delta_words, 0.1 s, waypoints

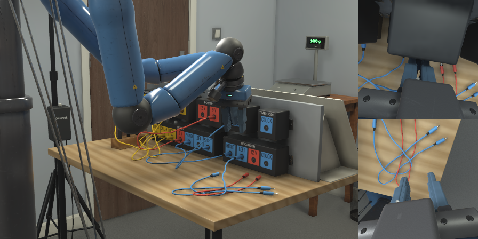R 159 287 1389, 11 97 23, 89 0 -45, 34. L 191 327 1707, 25 95 21, 63 1 -78, 10. Base. Camera 500, 0 19 98, 100 0 0

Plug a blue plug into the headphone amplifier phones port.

R right 1 down 1 away 2 tipaway 0 L right 6 up 2 away 5 tipaway 1 tipright 2 close 10 B501500500
